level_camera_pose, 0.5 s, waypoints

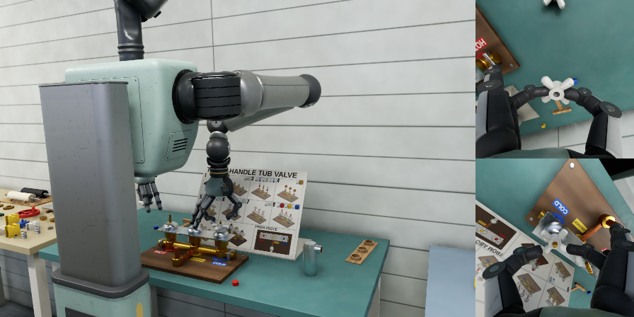R -70 404 1207, -1 100 -1, -94 -1 -33, 34, tips 0 -27 129, 23 89 139, 0 25 130, -23 88 140. L -369 414 1460, 3 100 -2, -54 3 84, 17, tips 0 21 129, 23 -87 141, 0 -14 130, -23 -86 142. Base. Camera 545, -1 17 99, 100 4 0
R483601552499600499406499467034t500500500i500500500m500500500r500500500 L408603615503600498446503584017t500500500i500500500m500500500r500500500 B500500500

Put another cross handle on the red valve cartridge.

R499596544500600499423499437039t500498500i500514490m500503501r500514490 L427592595502600497461503592002t500494497m500510495
